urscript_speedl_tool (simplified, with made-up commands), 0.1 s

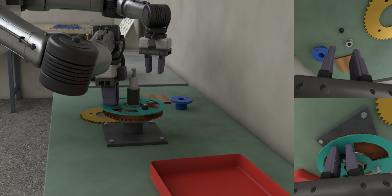R -95 308 1091, 7 100 -2, 20 0 98, 14. L 32 257 1288, 0 100 0, -95 0 32, 30. Base. Camera 418, 1 27 96, 100 -3 0

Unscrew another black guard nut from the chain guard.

right: speedl(in_tool([-0.001, -0.027, 0.000, -0.15, 0.00, -2.08]), a=5)
right: rq_move(236)
left: speedl(in_tool([0.000, 0.000, 0.000, 0.00, 0.00, 0.00]), a=5)
left: rq_move(174)
set_base([0.000, 0.000, 0.00])
